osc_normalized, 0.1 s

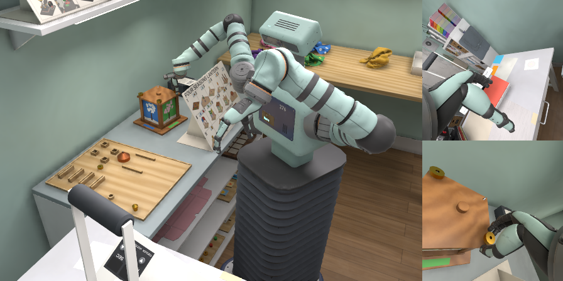R 126 -667 172, 0 0 -100, -28 -96 0, 31, tips 13 18 104, 20 62 105, 5 61 105. L 469 260 512, 0 0 -100, -100 0 0, 81, tips 13 10 103, 18 -89 104, 3 -90 105. Base. Camera 952 886 1036, -46 -69 -55, -83 55 0

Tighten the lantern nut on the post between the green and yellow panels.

[0.000, 0.000, 0.000, 0.000, 0.000, 0.000, 0.40, 0.000, 0.006, 0.000, 0.000, 0.000, 0.000, 0.000, -0.010, 0.000, 0.000, 0.000, 0.000, 0.000, 0.000, 0.000, -1.00, 0.000, 0.000, 0.000, 0.000, 0.000, 0.000, 0.000, 0.000, 0.000, 0.000, 0.000, 0.000]
